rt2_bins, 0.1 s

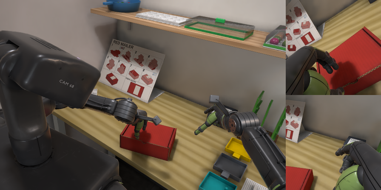R 556 -205 216, 13 61 -78, 98 1 18, 72, tips 15 -12 123, 15 105 123, 6 44 75, -10 40 66, -21 39 60. L 488 18 117, 14 3 -99, -97 -18 -14, 37, tips 15 -21 124, 24 -73 125, 7 -73 125, -10 -40 66, -21 -39 60. Base. Camera -169 -315 715, 77 39 -50, 48 -88 6

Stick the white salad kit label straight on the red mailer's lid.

0 127 128 129 128 128 128 65 128 128 128 128 128 128 128 128 128 128 128 128 128 128 128 127 128 128 128 128 128 156 128 128 128 128 128 128 128 128 128 128 128 128 128 128 128 139 126 128
